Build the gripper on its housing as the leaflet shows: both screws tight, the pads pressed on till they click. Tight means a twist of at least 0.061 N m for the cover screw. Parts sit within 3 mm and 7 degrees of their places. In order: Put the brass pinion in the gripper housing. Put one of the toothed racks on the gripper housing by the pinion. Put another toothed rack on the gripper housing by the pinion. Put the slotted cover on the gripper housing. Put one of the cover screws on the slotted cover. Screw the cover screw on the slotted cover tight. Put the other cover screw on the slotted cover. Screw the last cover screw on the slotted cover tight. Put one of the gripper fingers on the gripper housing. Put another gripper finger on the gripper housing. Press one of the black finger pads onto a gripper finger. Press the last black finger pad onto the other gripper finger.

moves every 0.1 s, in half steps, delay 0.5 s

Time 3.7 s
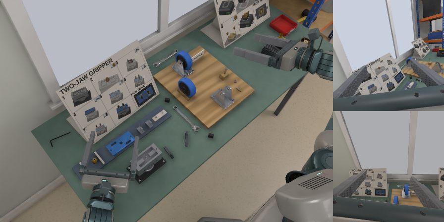C558 R573676429425530558565524572128e688703420 L469714359507507600600506493128e448758225

hold
L492518499496500500460
L480542496489498500460
L465576496478496500460
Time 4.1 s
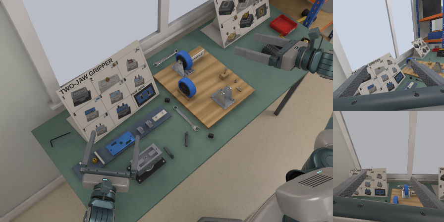C558 R574676429425530558565524572128e688703420 L470713359507507600600506493128e448758225

L452602495470494499500
L445622497463494500500
L439634496457494500500e492476482
L437638496455492499460e491478496
L437638496453492498460
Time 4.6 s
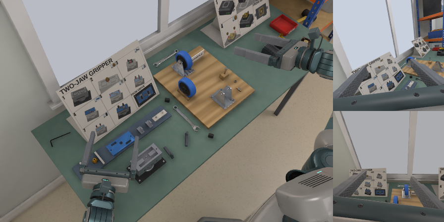C558 R574676429425530558565524572128e688703420 L468717359506510599600506493128e449757223

L437638496451492497463
L437636496451492497500
L437638496451492497500
L438636494453492498500
